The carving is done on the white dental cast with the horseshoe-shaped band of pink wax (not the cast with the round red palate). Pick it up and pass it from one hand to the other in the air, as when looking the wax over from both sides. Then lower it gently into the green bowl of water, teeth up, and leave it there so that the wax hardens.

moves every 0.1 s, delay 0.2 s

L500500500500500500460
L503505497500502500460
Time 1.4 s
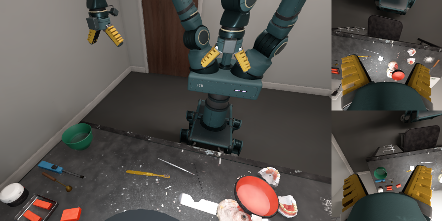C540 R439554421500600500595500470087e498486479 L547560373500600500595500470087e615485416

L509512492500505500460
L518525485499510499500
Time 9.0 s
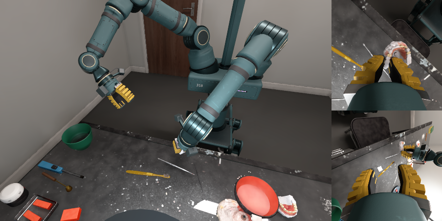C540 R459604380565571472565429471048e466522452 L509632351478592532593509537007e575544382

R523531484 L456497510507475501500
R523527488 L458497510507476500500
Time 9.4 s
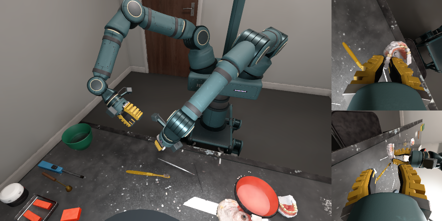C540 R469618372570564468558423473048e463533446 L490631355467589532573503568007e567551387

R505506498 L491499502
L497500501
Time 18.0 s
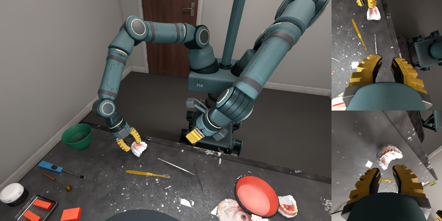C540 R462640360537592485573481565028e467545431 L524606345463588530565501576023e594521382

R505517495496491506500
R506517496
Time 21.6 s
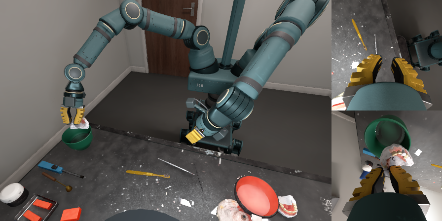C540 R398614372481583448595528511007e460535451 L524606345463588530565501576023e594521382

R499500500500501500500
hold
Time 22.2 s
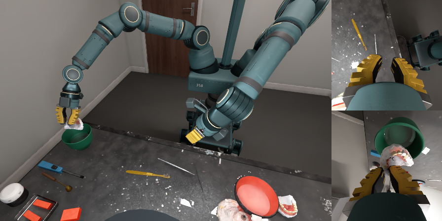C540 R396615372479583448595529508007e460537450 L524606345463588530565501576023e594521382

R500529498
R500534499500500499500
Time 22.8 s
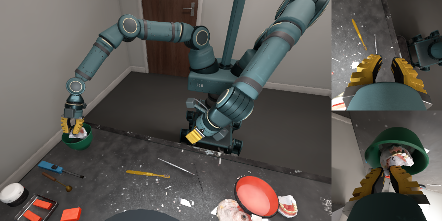C540 R396631371482583447596526508007e457550449 L524606345463588530565501576023e594521382

R501513500
R500508500
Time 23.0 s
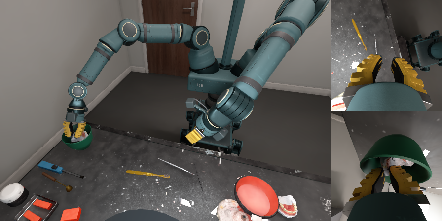C540 R396636371481583447596526508007e456553448 L524606345463588530565501576023e594521382

R500505500
R501503500
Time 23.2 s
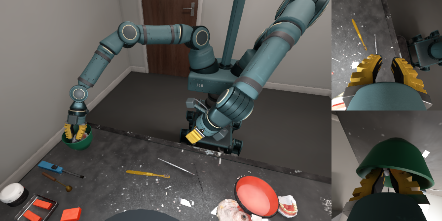C540 R396638371481583447596526508007e456554448 L524606345463588530565501576023e594521382

R501502500
hold
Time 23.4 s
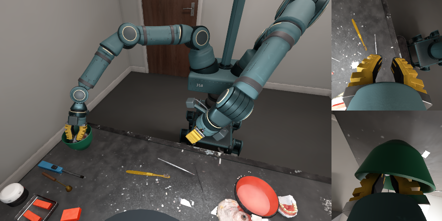C540 R396639371481583447596527508007e456554448 L524606345463588530565501576023e594521382

hold
R501501500500500499516
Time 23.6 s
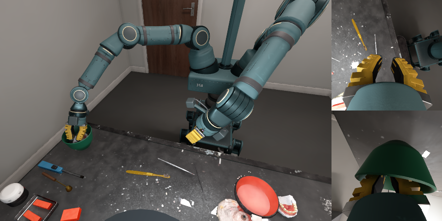C540 R396639371481583447596527507007e456554448 L524606345463588530565501576023e594521382

hold
hold
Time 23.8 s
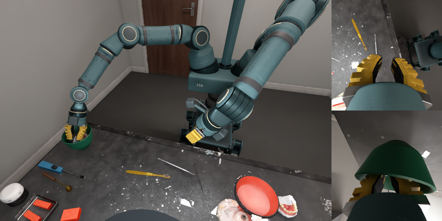C540 R396639371481583447596527507007e456554448 L524606345463588530565501576023e594521382

hold
hold
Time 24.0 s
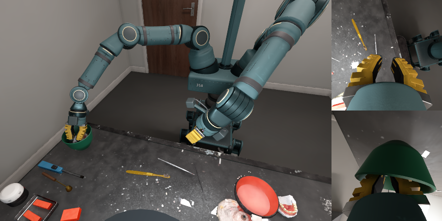C540 R396639372482583447596526507009e456555448 L524606345463588530565501576023e594521382

R500500500
R500499500
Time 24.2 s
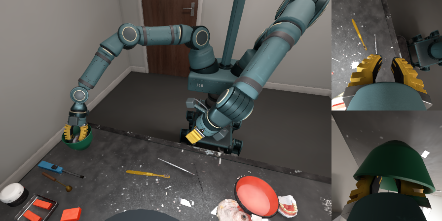C540 R396639371482583447596526507024e456555448 L524606345463588530565501576023e594521382

R500497500
R500491500
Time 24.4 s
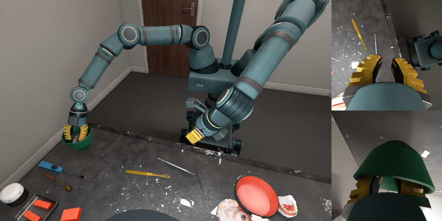C540 R396639371482583447596526507024e456555448 L524606345463588530565501576023e594521382

R500483500
R501473500
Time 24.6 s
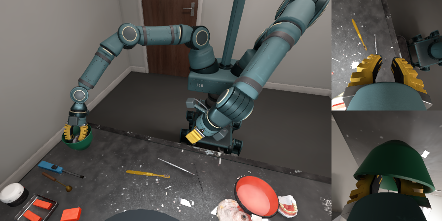C540 R396638371482583447596526507024e456553448 L524606345463588530565501576023e594521382

R502465502
R507459505
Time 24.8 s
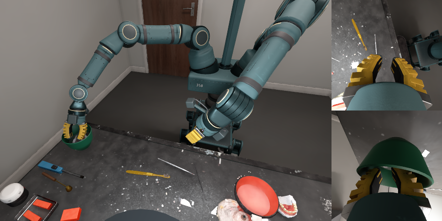C540 R396634371482583447596526507024e457550449 L524606345463588530565501576023e594521382

R516462512
R524465518
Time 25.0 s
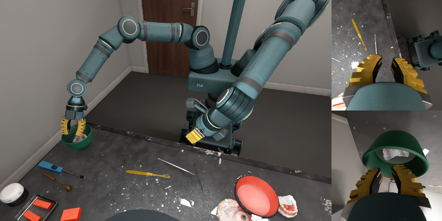C540 R397624372482583447596526507024e458542451 L524606345463588531565501576023e594521382

R529469523
R529472522
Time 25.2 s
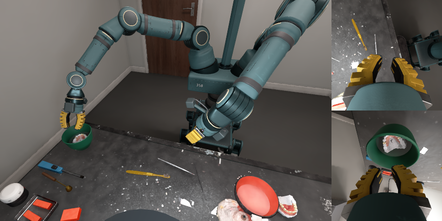C540 R400619375482583447596526507024e460533455 L524606345463588531565501576023e594521382

R523481517
R514489511
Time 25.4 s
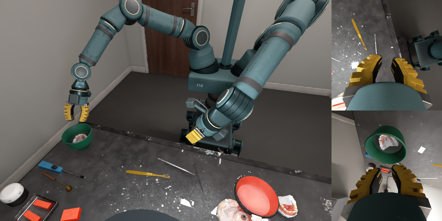C540 R407612380481583447596526507024e463523460 L524606345463588531565501576023e594521382

hold
R501499501
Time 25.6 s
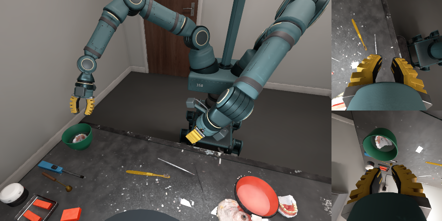C540 R411608383481583447596526507024e465519462 L524606345463588530565501576023e594521382

hold
R500500500
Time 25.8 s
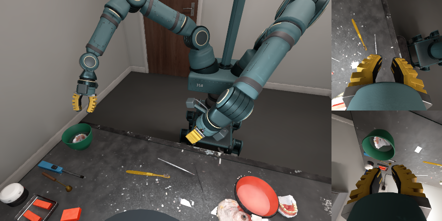C540 R412608384482583447596526507024e465519462 L524606345463588530565501576023e594521382

hold
hold
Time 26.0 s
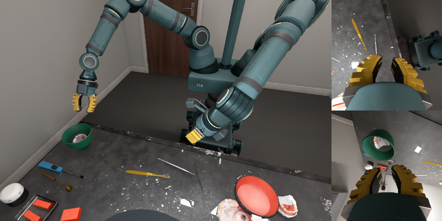C540 R412608383482583447596526507024e465519462 L524606345463588530565501576023e594521382

hold
hold
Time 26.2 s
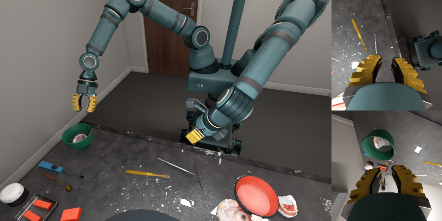C540 R412608384482583447596526507024e465519462 L524606345463588530565501576023e594521382

hold
hold
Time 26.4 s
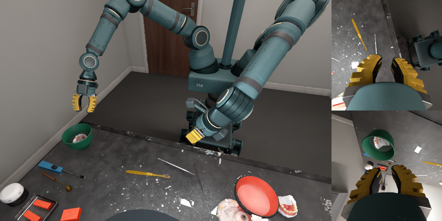C540 R412608384482583447596526507024e465519462 L524606345463588530565501576023e594521382

hold
hold
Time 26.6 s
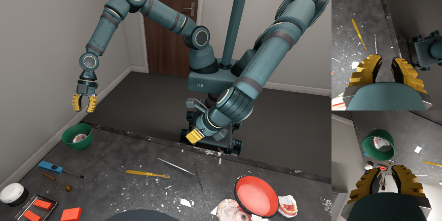C540 R412608384482583447596526507024e465519462 L524606345463588530565501576023e594521382

hold
hold
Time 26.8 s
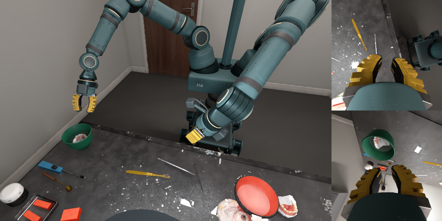C540 R412608384482583447596526507024e465519462 L524606345463588530565501576023e594521382

hold
hold
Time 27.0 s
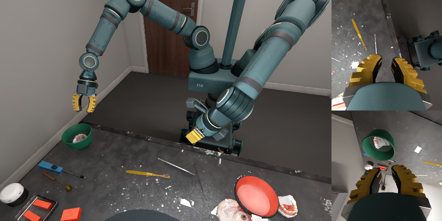C540 R412608384482583447596526507024e465519462 L524606345463588530565501576023e594521382

done
